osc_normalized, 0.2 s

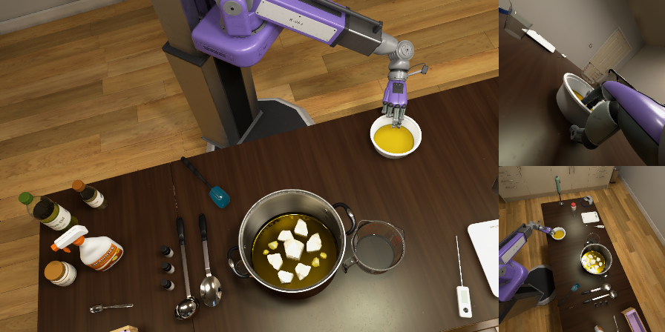R 601 49 29, 15 -38 -91, 34 -85 41, 33, tips 15 24 122, 23 72 123, 6 72 123, -8 31 78, -18 32 71. Camera 766 -802 1328, -35 31 -88, 83 54 -14

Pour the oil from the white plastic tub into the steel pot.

[0.000, 0.000, 0.000, 0.000, 0.000, 0.000, 0.47, -0.001, 0.026, 0.000, 0.002, -0.041, 0.000, 0.000, -0.032, 0.000, 0.000, 0.000, 0.000, 0.000, 0.000, 0.000]
